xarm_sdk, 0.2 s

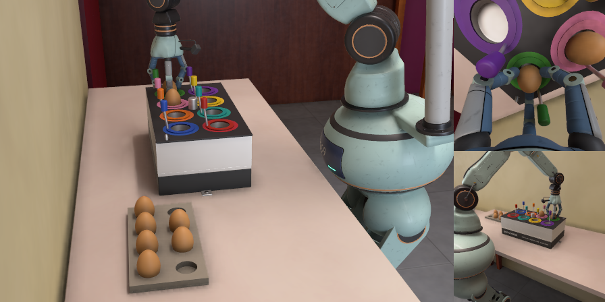R 445 -292 164, -1 0 -100, 90 44 -1, 39, tips 0 -27 147, 24 14 147, -24 14 147. Base. Camera 589 1263 655, -18 -90 -41, -98 20 -1
arm.set_servo_cartesian([444.7, -292.1, 163.8, -179.6, -0.1, 116.2])
arm.set_gripper_position(233)
arm.move_thumb(0.0, -27.3, 146.9)
arm.move_index(24.0, 13.9, 147.0)
arm.move_middle(-23.8, 13.5, 146.9)
base.move(0.0, 0.0, 0.0)

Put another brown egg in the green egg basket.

arm.set_servo_cartesian([444.7, -292.1, 166.8, -179.6, -0.1, 116.2])
arm.set_gripper_position(271)
arm.move_thumb(0.0, -31.3, 146.9)
arm.move_index(27.0, 15.9, 147.0)
arm.move_middle(-27.8, 15.5, 146.9)
base.move(0.0, -0.2, 0.0)
